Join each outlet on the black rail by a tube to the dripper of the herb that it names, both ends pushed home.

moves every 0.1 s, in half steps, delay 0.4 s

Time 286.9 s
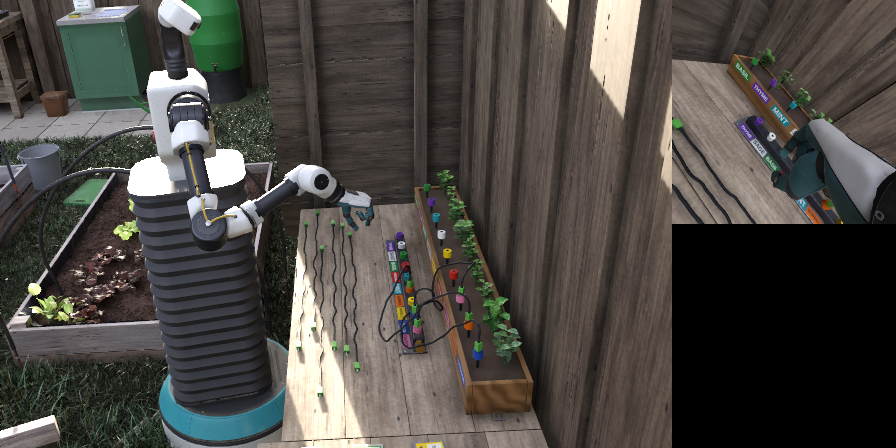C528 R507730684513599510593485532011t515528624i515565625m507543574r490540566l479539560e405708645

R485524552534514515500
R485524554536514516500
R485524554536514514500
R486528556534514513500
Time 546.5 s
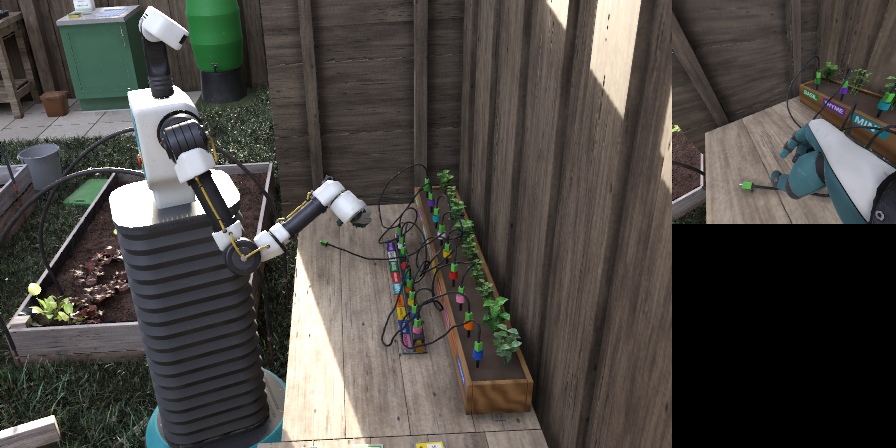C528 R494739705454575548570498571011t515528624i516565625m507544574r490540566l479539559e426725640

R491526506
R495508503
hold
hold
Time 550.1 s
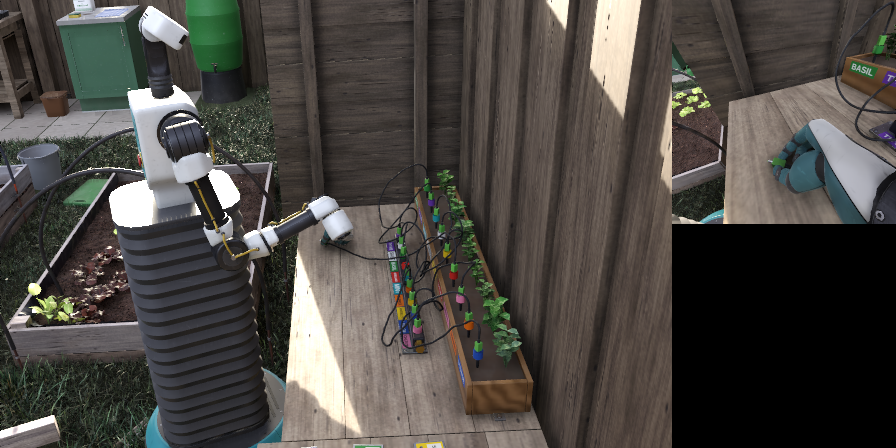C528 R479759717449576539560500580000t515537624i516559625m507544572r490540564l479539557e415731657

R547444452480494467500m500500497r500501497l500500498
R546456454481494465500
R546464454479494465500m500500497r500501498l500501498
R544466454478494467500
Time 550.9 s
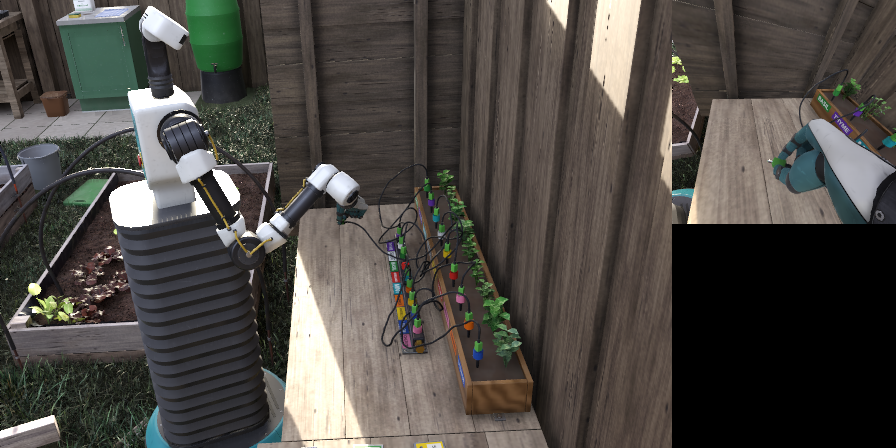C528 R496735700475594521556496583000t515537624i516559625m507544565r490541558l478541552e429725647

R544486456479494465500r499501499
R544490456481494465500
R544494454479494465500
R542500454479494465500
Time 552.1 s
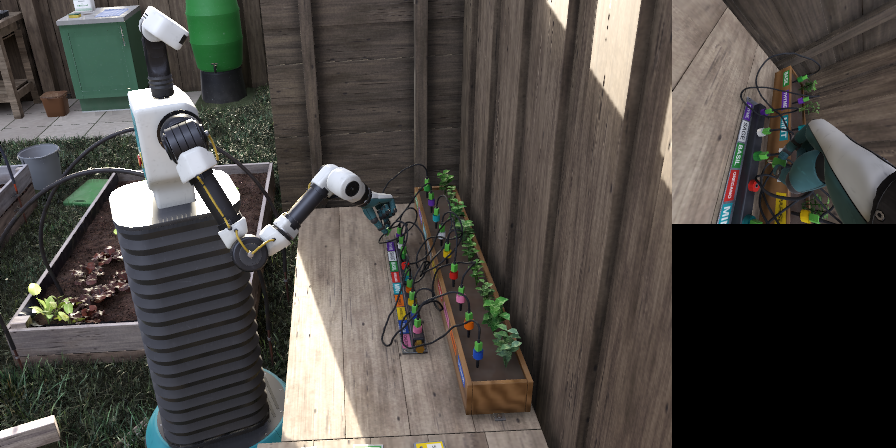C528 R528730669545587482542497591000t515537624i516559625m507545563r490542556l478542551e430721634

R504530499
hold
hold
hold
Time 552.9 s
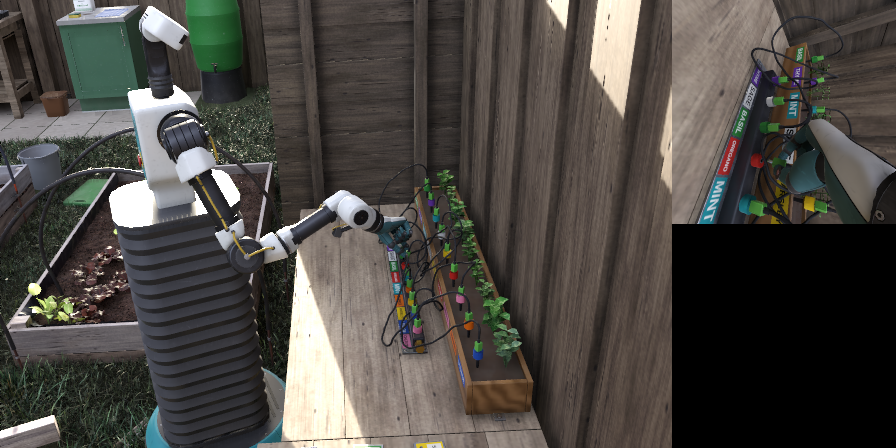C528 R537744662555580477540499592000t515537624i516559625m507545563r490542556l478542551e428722635

R485496493
R483502492
R485506493
R491510496
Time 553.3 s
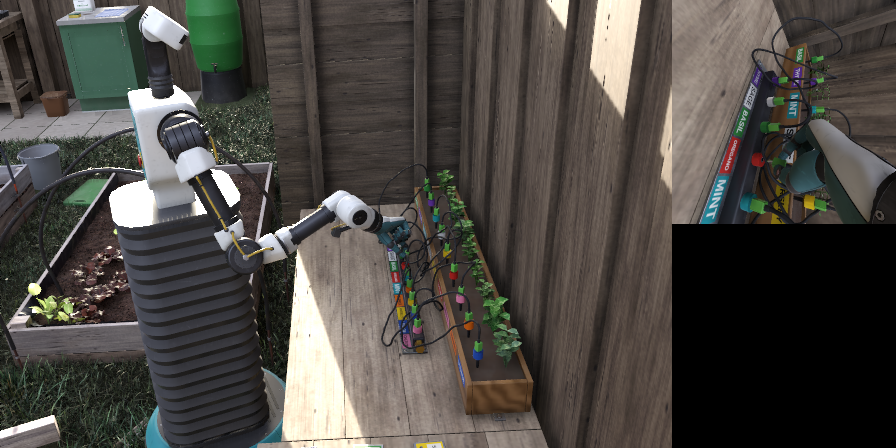C528 R536743662555580477540499592000t515537624i516559625m507545563r490542556l478542551e427722633

R498508500
R501506504
R505500505
R511498506
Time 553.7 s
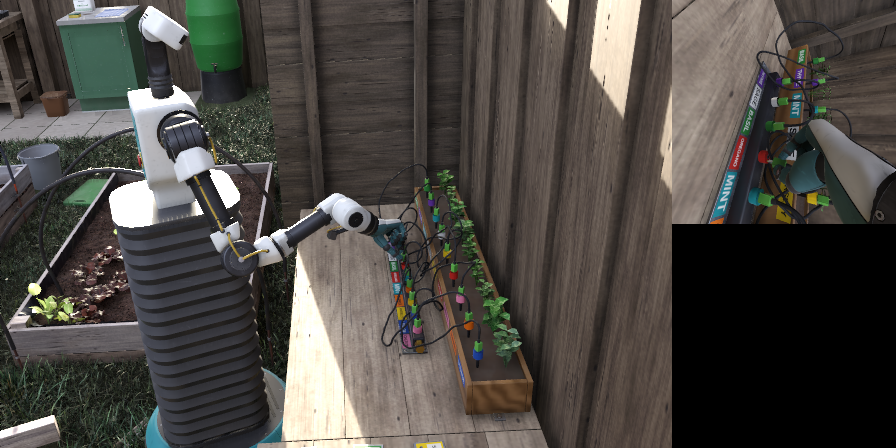C528 R534745660555580477540499592000t515537624i516559625m507545563r490542556l478542551e424722630

R515496507
R516496510
R516496510
R518496510
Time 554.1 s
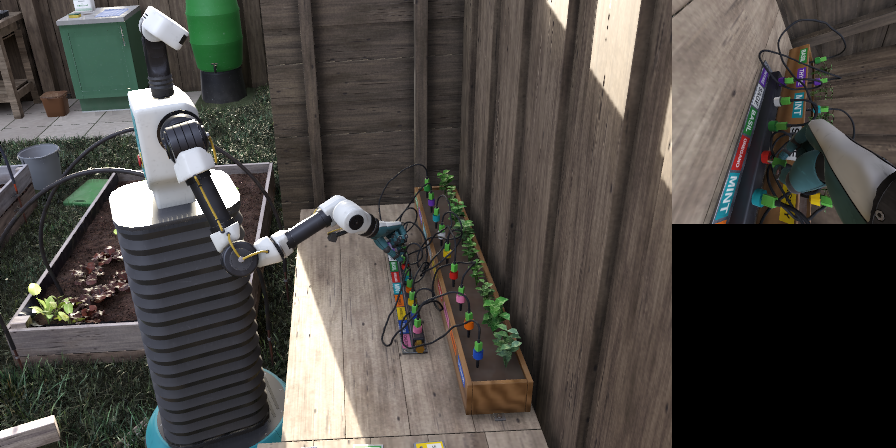C528 R535746661555580477540499592000t515537624i516559625m507545563r490542556l478542551e425723632

R518498510
R518498510
R517500508
R511500504
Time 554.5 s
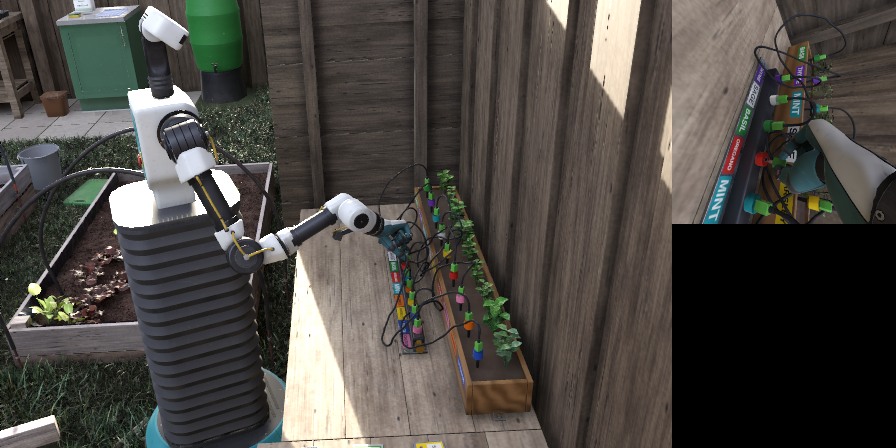C528 R539746662555580477540499592000t515537624i516559625m507545563r490542556l478542551e429722636

R505500503
R500496502
R496492501
R488490500
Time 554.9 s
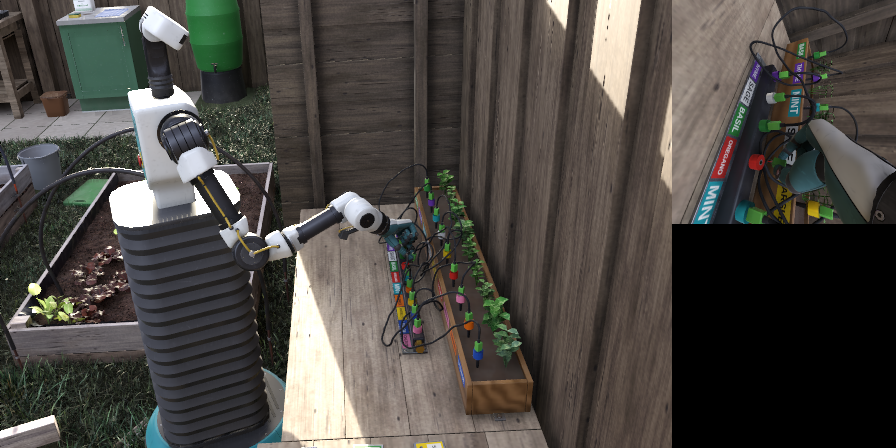C528 R542746663555580477540499592000t515537624i516559625m507545563r490542556l478542551e432722639

R484492497
R482492496
R480494496
R482494498
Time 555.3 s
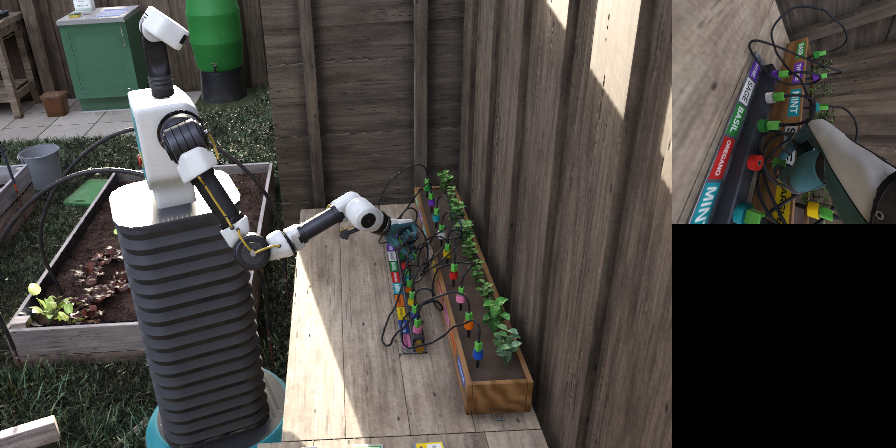C528 R542746663555580477540499592000t515537624i516559625m507545563r490542556l478542551e431722639

R484494499
R490496500
hold
hold
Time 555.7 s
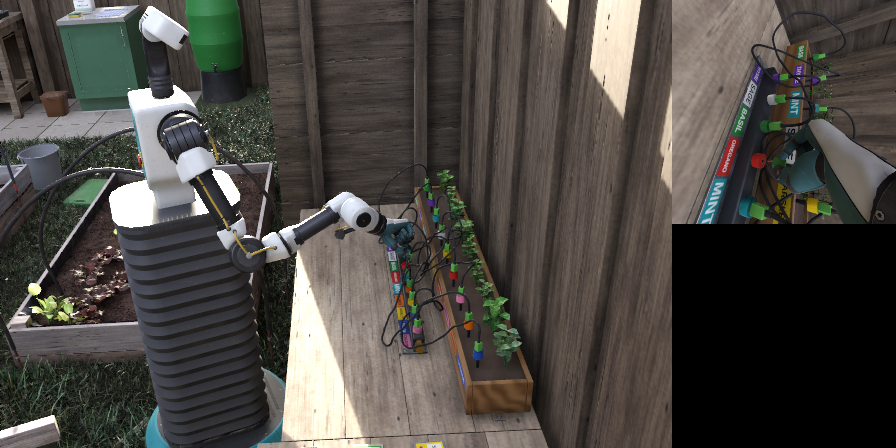C528 R539745662555580477540499592000t515537624i516559625m507545563r490542556l478542551e429722636

hold
R497498504500500498500
R497500504499500496500
R497502504
R498504502500502498500
R498506500503502496500
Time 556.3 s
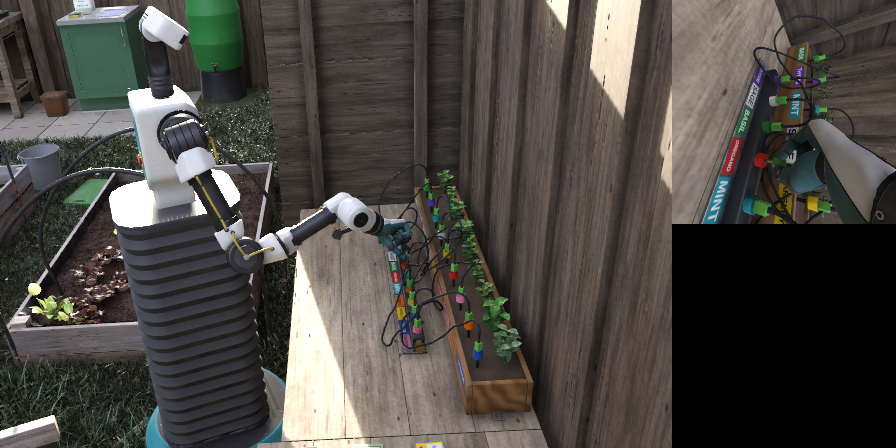C528 R537745662555580477540499592000t515537624i516559625m507545563r490542556l478542551e428723635

R496508499505500497500
R496508497507492495500
R495510497508490491500
R494514499503500484500t504524490i505474488r500501500
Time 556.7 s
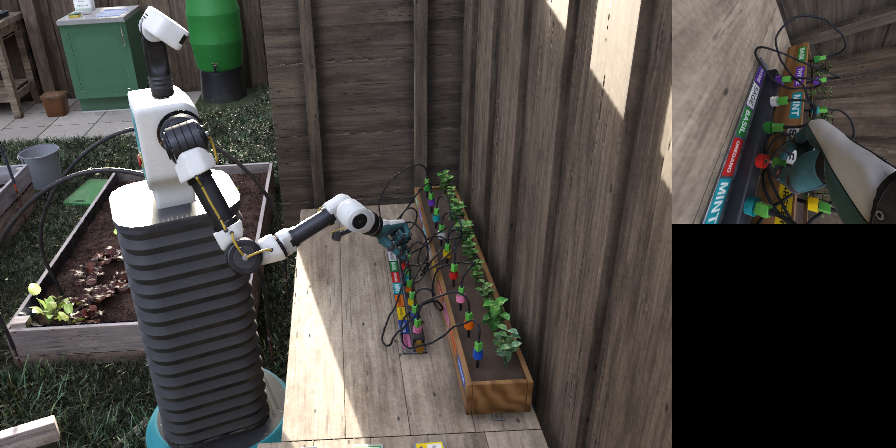C528 R537746662557579477541498591000t515537624i516559625m507545563r490542556l478542551e426723635

R491518502499514477500
R491520506497518475500
R491522506497516477500
R493520503497504483500
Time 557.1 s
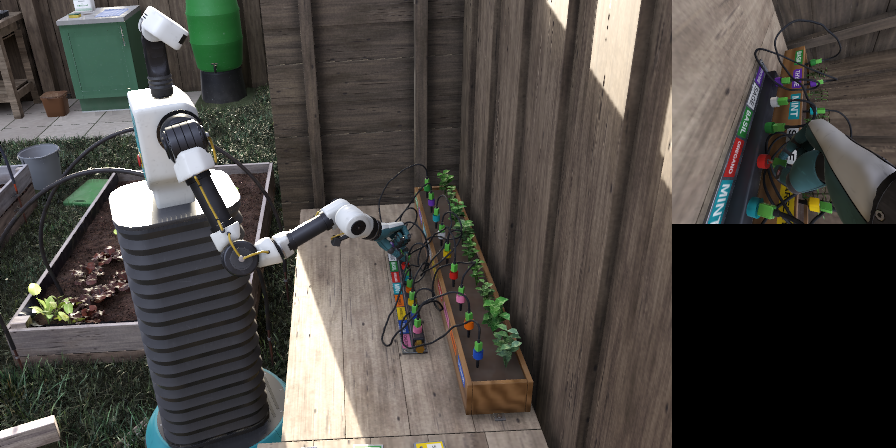C528 R537747662562577483537491593000t514538623i516559625m507545563r490543556l478542551e423723631

R496518497499492494500
Rt509523490
R501514496500496502500
hold
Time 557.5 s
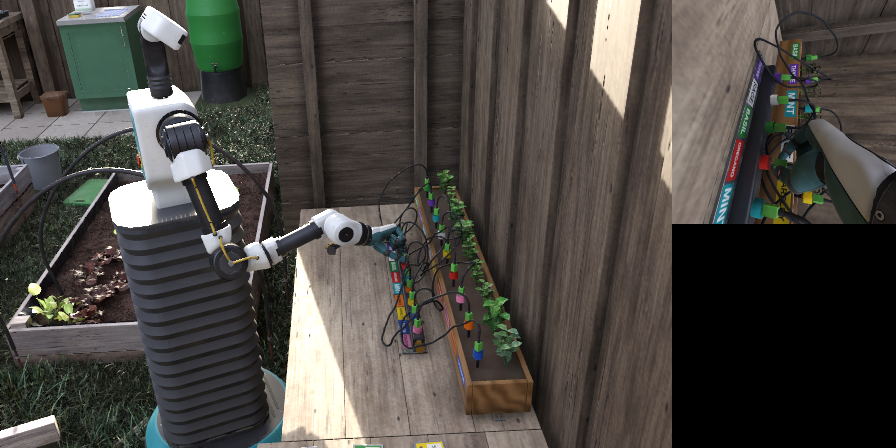C528 R536748663572565475544485588000t512538623i516559625m507545563r490543556l478542551e415728636

hold
hold
R502508500t507519493i504479491
R502502500t503507498i501492497
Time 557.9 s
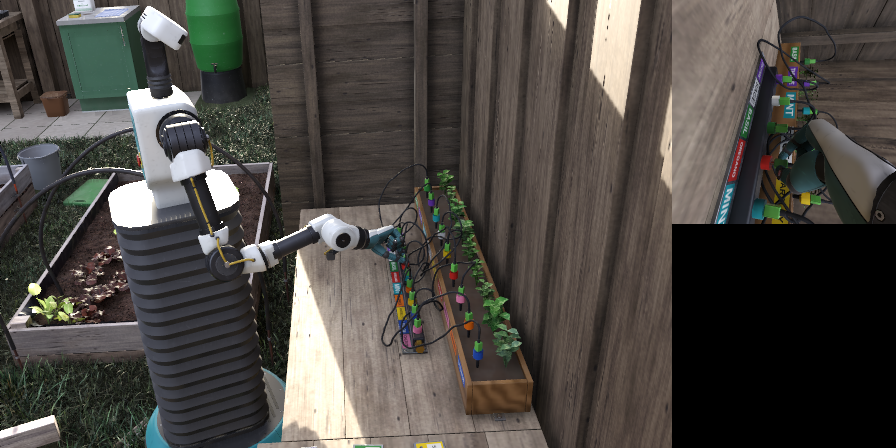C528 R536748662575563479540484590000t512538623i516559625m507545563r490543556l478542551e414727634

R502502500t500499500i499501500
R500502500t499497500i497503500
R502496502495500503500
R503486505491500504500
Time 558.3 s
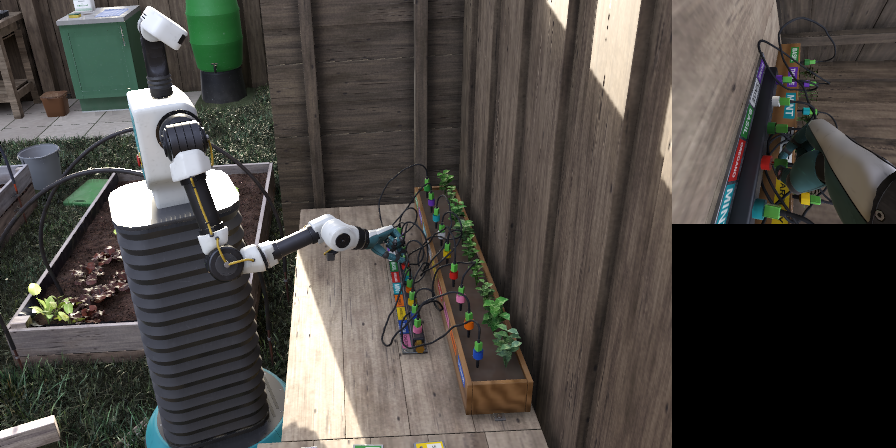C528 R535748663575563479540484590000t513538623i519560625m507545563r490543556l478542551e414727634

R507478507487500505500
R507476506484500507500i500498500
R507476506484500507500
R504480503487500505500
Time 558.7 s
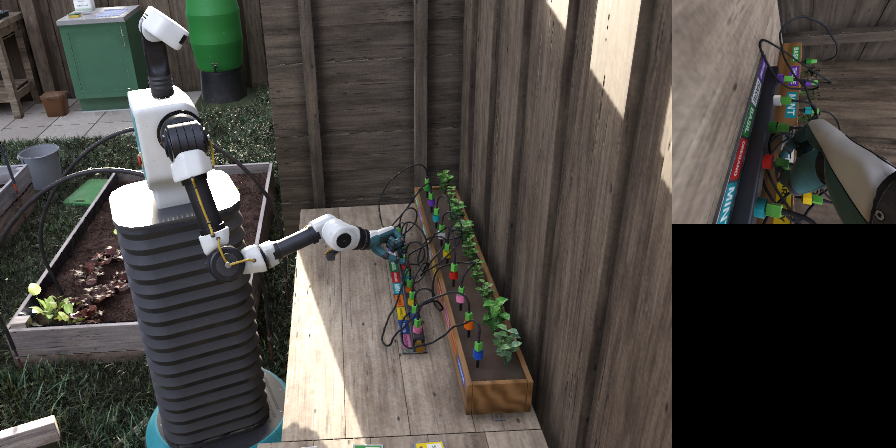C528 R536748662573564477540486591004t512535623i516563625m507545563r490543556l478542551e415727635

R502486502t500499500m500500501
Rt502497501i500501500m500500502r500500503l500499501
Rt502496501m500499507r500498506l501498505
Rt502497501m500499505r500496505l500499504
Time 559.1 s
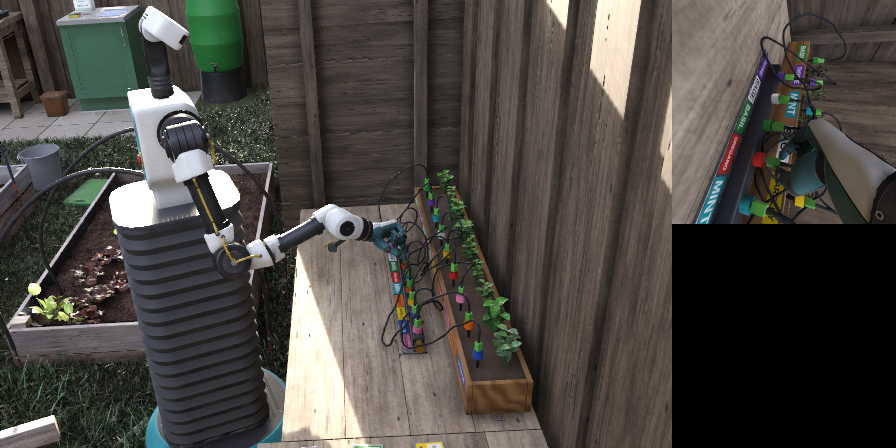C528 R537744663571564471540498591003t512535623i516561625m507545563r490543556l478542551e420727638

Ri499501500m499499507r500498505l500499502
R500498502t501505500i500496500m499500506r500499505l501499505
R504498501
R506498501t501505500i501495500
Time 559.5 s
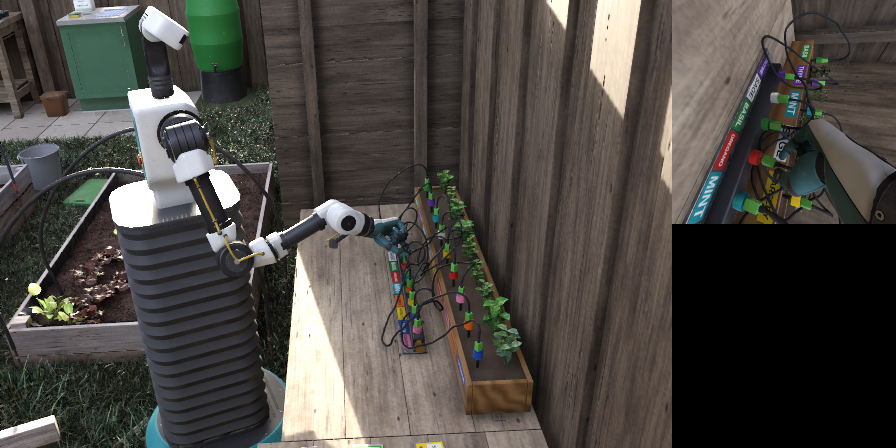C528 R537743663570564469540500592006t514532624i516562625m507544567r490542560l478540554e420727639

Rt500501500i500495500
Rt500499500i500495500
Ri500495500
Rt500501500
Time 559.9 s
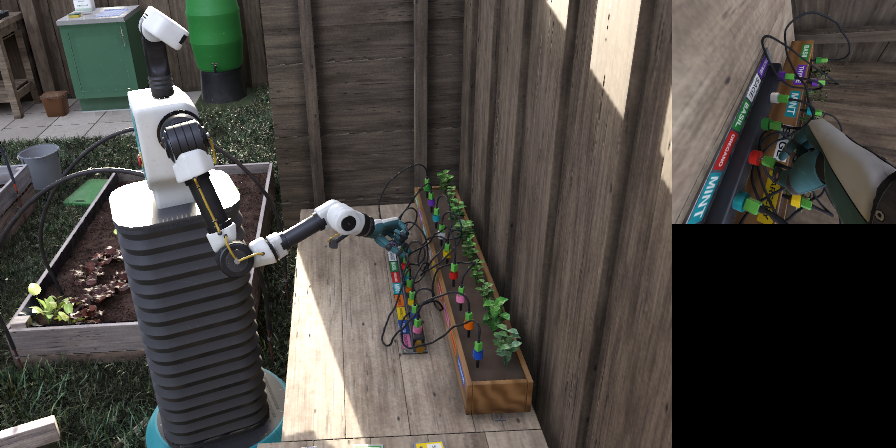C528 R538744663570564469540500592001t515535624i516559625m506544574r490540566l479539559e421727639

R494498501t501509498i502493497m500500499r500501499l500500499
R489502502t501514496i502489495m500500497r500500497l500500497
R487508501t501511497i502491497l501500497
R489510502t501511497i501490497m500500497r500500497
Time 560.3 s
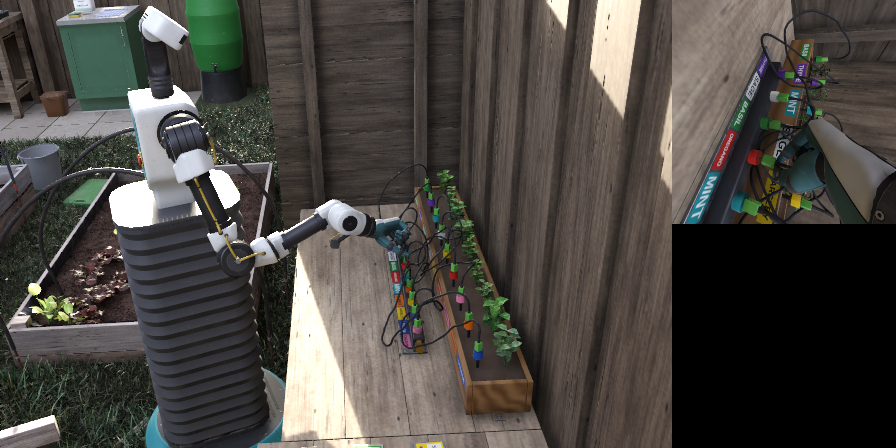C528 R538744663570564469540500592000t515534625i516554626m506544574r490540566l479539560e421727639

R492510500t501512496i502487495m500500497r500500497l501501497
Rt502514495i503485494m500500497r500500497
Rt502516494i503483493m500500497r500500497l500500498
Rt502517493i503481492m500500497r500501497l500500498
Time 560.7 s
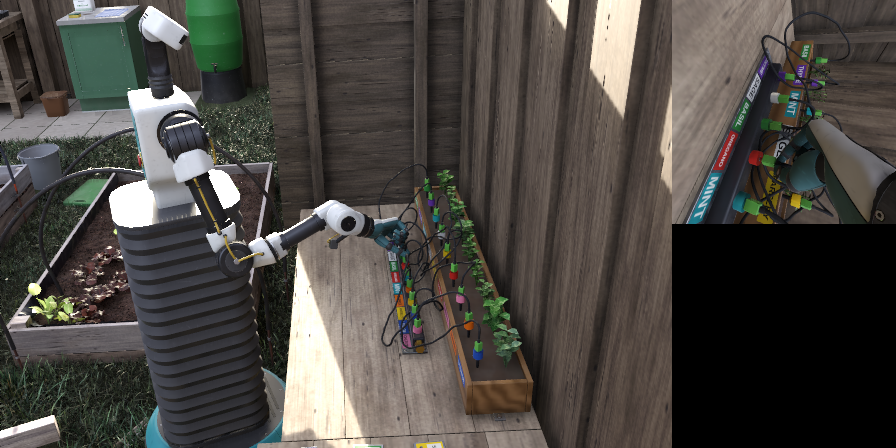C528 R537744663571564470540499592000t515538624i516554626m506544571r490540563l479539557e419727639

R496510497t503519493i504479491m500500497l500500498
R495518495m500500497r500501498l500501498
R491530492t502518493m500500497r500501498
R492536490m500501498l500501499
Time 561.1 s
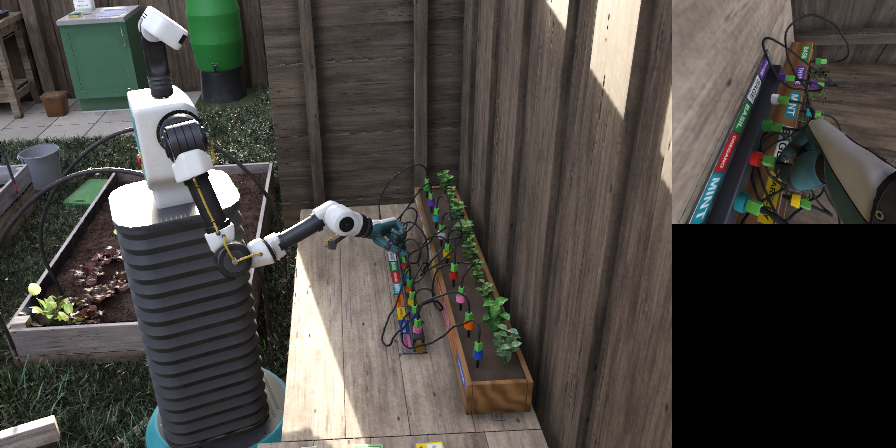C528 R537744663571563470540499592000t514539624i516554626m506544567r490540560l479540554e419727639

R492542488
R494546489r499501499l500501499
R494548489
R494550489
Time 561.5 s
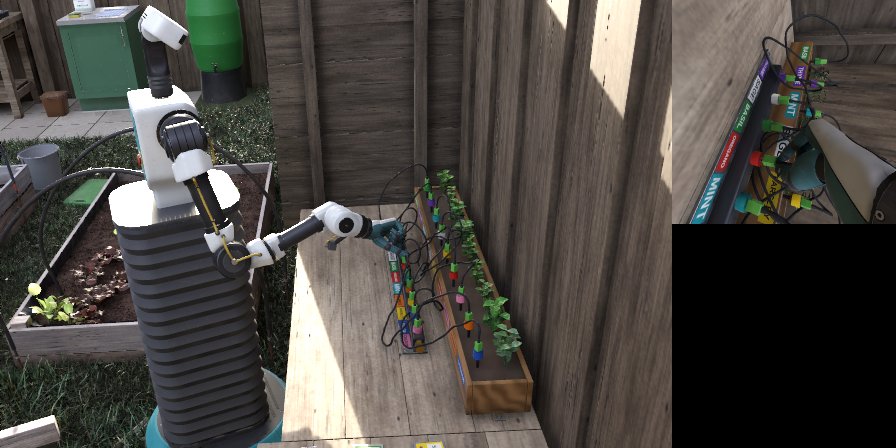C528 R536744663572563470540498592000t514541623i516554626m506544563r490541557l479541552e418727638

hold
hold
R496548489
hold
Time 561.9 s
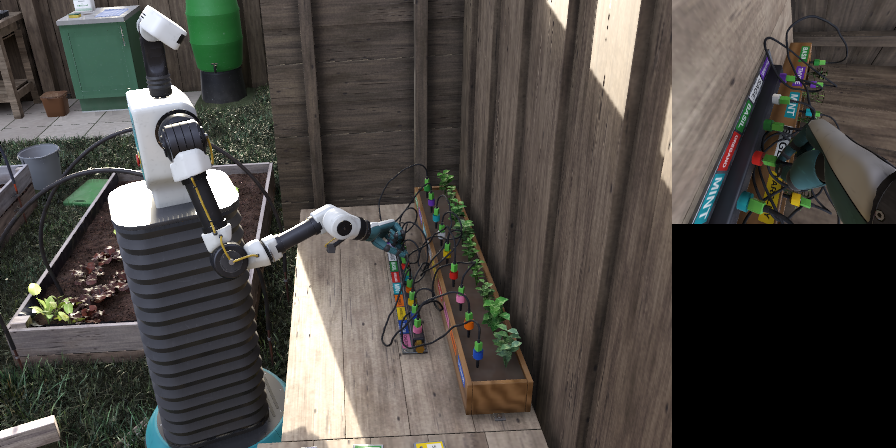C528 R536745663573561471540497592000t513541623i516554626m506545563r490542556l478542551e417727637

R498546489
hold
R498544489
hold
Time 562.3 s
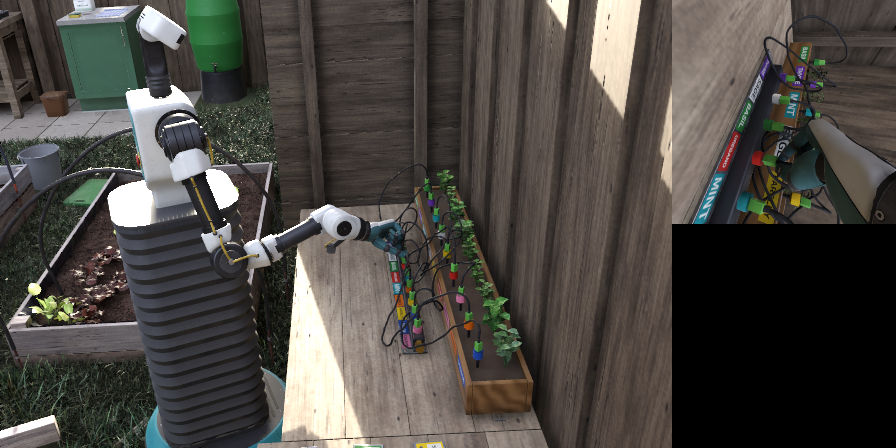C528 R536745663574561471540496592000t513541623i516554626m506545563r490542556l478542551e417727637

hold
hold
hold
R492522498
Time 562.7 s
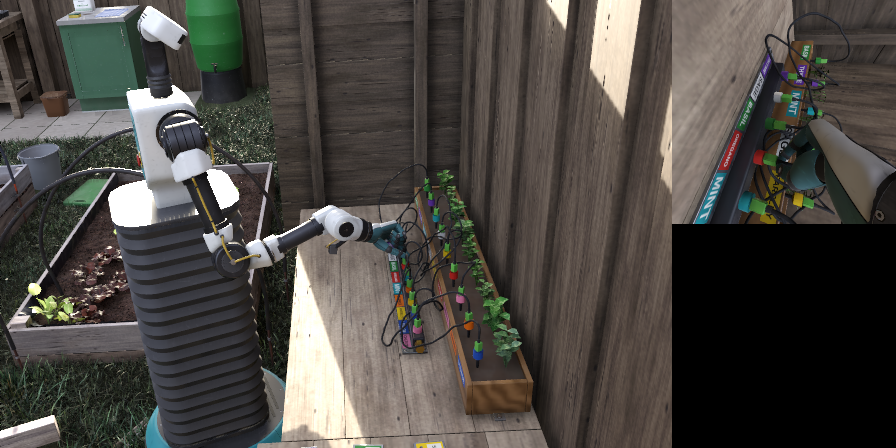C528 R537746662573562470540497592000t513541623i516554626m506545563r490542556l478542551e418727637

R493510503
R493502505
R493494507
R494488507
R494484507
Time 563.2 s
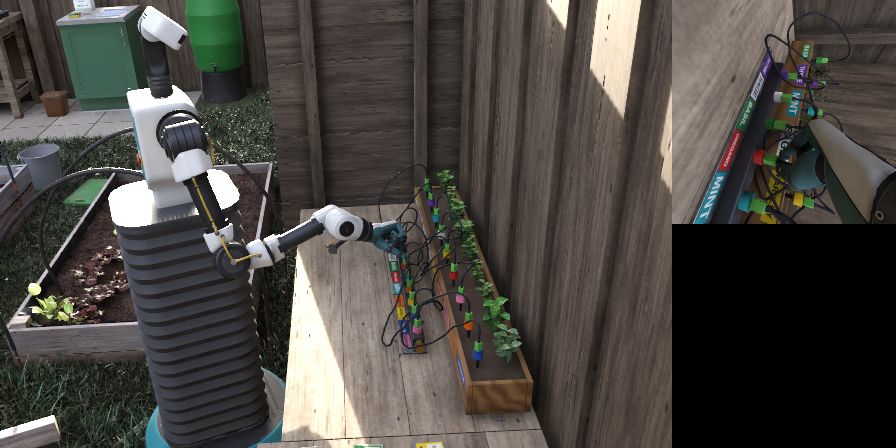C528 R537745662572563470540498592000t513541623i516554626m506545563r490542556l478542551e419727638

hold
hold
R497492504r500501500
R500498502t502509496i502488495m500500502r500500501l500499501
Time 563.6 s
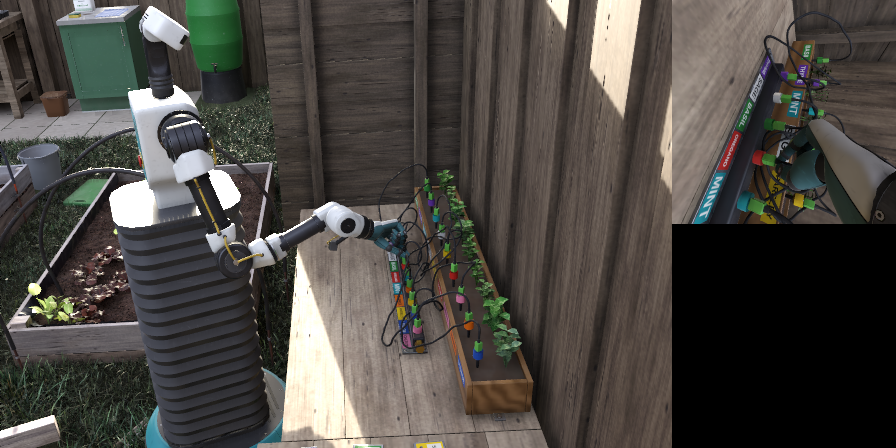C528 R537745662570565469540500591000t514541623i516554626m506545563r490542556l478542551e419727639

Rt502493500i500506499m500498504r500499506l501498505
R493494503t502482501i499518500m500499507l501498507
R478492510t501481501i499521500r500499507l501499506
R459486518i499515500m500500503r500499505
R437472526t499495500i499505500m500500502l500500502
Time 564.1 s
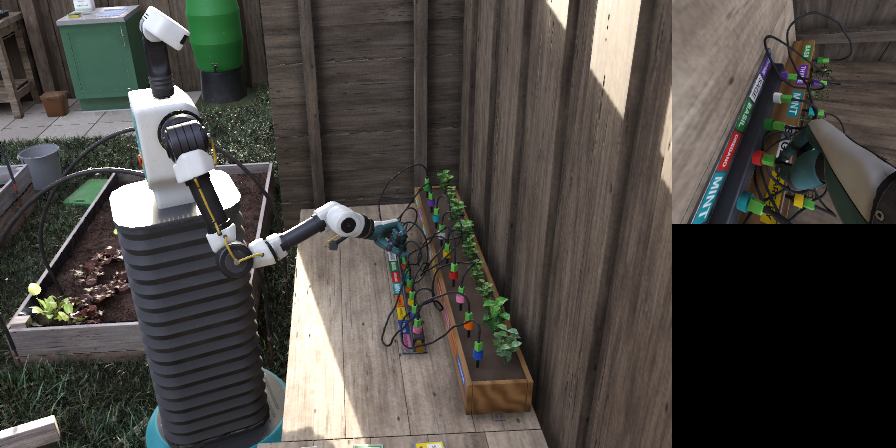C528 R537745663570564469540499592000t514540623i516553625m506545564r490542557l478541551e419727639

R424452531m500500504
R423432529i500499500
R434416521i500499500
R444408513
